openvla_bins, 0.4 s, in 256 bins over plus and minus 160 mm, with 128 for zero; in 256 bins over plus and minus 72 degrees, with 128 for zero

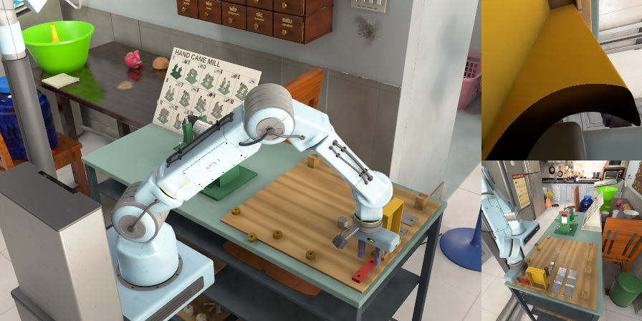R 304 230 1344, 3 85 52, 76 32 -57, 31. Base. Camera 955, -3 -86 -52

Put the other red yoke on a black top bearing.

130 146 139 128 128 128 111 128 128 128
